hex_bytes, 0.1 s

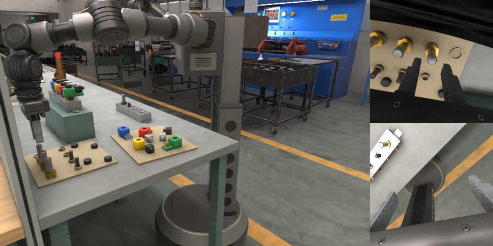R -255 90 1479, 0 100 0, -13 0 99, 110. L -449 307 740, 0 100 1, -62 0 78, 33. Base. Camera 1253, 0 33 94, 100 0 0

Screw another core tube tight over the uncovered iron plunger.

800800800800800800000800800800800800800B45800800800
